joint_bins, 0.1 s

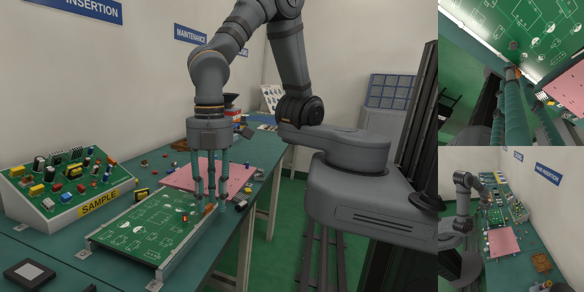R joints 19 -75 18 123 -6 48 -44, 352 202 65, -8 2 -100, 99 -13 -8, 36. Torso joints 661. Base. Camera 152 669 353, 36 -89 -28, -92 -39 5

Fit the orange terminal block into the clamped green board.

131 131 126 130 130 124 148 67 128 128 128 128
